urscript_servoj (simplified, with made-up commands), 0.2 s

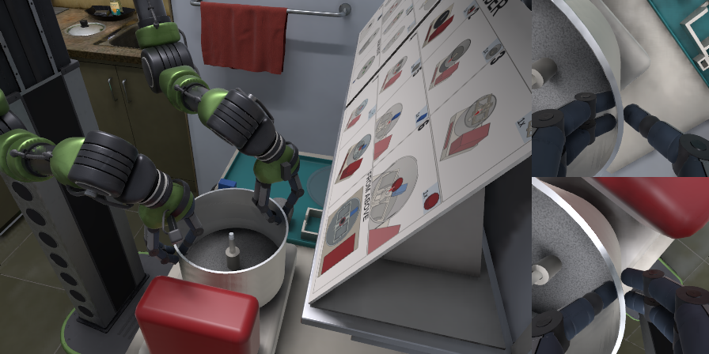R joints 10 -13 122 33 -86 126, 412 -219 1005, 0 1 -100, -67 -74 -1, 2, tips 0 -10 145, 12 9 146, -12 9 146. L joints -38 20 83 -40 -91 -96, 553 -58 1004, 11 -9 -99, 67 74 0, 5, tips 0 11 145, 12 -11 147, -12 -11 147. Torso joints 784. Base. Camera 729 -591 1556, -28 72 -63, 93 36 0
right: servoj([0.1798, -0.2293, 2.1340, 0.5847, -1.4996, 2.2050])
right: rq_move(251)
right: set_thumb([0.000, -0.010, 0.145])
right: set_index([0.012, 0.009, 0.146])
right: set_middle([-0.012, 0.009, 0.146])
left: servoj([-0.6604, 0.3527, 1.4415, -0.6907, -1.5883, -1.6799])
left: rq_move(246)
left: set_thumb([0.000, 0.011, 0.145])
left: set_index([0.012, -0.011, 0.147])
left: set_middle([-0.012, -0.011, 0.147])
set_torso([0.784])
set_base([0.000, 0.000, 0.0000])

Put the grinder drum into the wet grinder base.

right: servoj([0.1821, -0.2294, 2.1373, 0.5855, -1.5034, 2.2049])
right: rq_move(217)
right: set_thumb([0.000, -0.018, 0.145])
right: set_index([0.012, 0.015, 0.146])
right: set_middle([-0.012, 0.016, 0.146])
left: servoj([-0.6611, 0.3526, 1.4455, -0.6913, -1.5917, -1.6823])
left: rq_move(214)
left: set_thumb([0.000, 0.018, 0.145])
left: set_index([0.012, -0.018, 0.147])
left: set_middle([-0.012, -0.018, 0.147])
